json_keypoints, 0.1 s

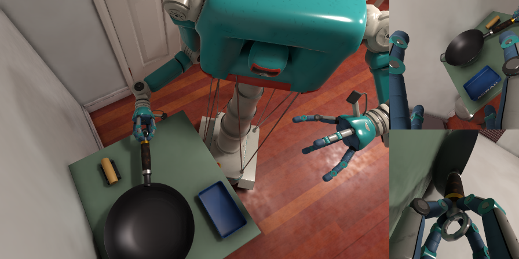R 338 -364 67, 94 34 0, 12 -31 95, 13, tips 0 -12 123, 13 0 122, 0 14 122, -13 0 122. L 394 110 370, 46 -82 -34, -84 -52 13, 126, tips 0 73 123, 73 0 123, 0 -73 123, -73 0 123. Camera 643 -123 881, -42 -7 -90, -20 98 1
{"right": {"points": [225.6, -404.9, 67.4, 336.5, -358.8, 51.4, 340.2, -368.8, 82.4], "thumb": [0.0, -11.9, 122.5], "index": [13.0, 0.0, 122.4], "middle": [0.0, 14.2, 122.3], "ring": [-13.1, 0.0, 122.4]}, "left": {"points": [339.3, 208.4, 410.7, 332.7, 71.6, 379.4, 455.9, 148.0, 360.8], "thumb": [0.0, 72.7, 123.1], "index": [72.8, 0.0, 123.1], "middle": [0.0, -72.8, 123.1], "ring": [-72.8, 0.0, 123.1]}}

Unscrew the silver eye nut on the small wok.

{"right": {"points": [225.3, -407.5, 68.5, 335.5, -359.9, 55.8, 339.7, -370.8, 79.6], "thumb": [0.0, -12.9, 122.5], "index": [14.0, 0.0, 122.4], "middle": [0.0, 15.2, 122.3], "ring": [-14.1, 0.0, 122.4]}, "left": {"points": [338.8, 208.1, 410.8, 332.2, 71.3, 379.5, 455.4, 147.7, 360.9]}}
